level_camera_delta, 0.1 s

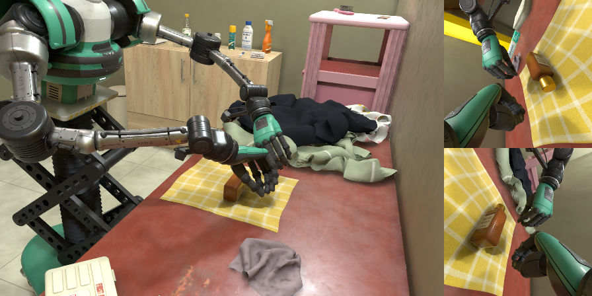R 116 434 719, 51 83 -20, 53 -13 84, 0, tips 15 43 124, 21 54 126, 4 52 125, -13 51 122, -28 54 109. L 168 436 850, 50 84 -22, 22 12 97, 0, tips 13 -40 124, 22 -49 125, 4 -50 125, -12 -51 122, -28 -53 109. Base. Camera 1234, 2 42 91, 100 -5 0

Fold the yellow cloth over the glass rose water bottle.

R507504494499500501533t500475501i501524501m500520501r500522501l499525501 L510503500502500499536t500526500i502472502m500473501r500473501l500475501 B500500500
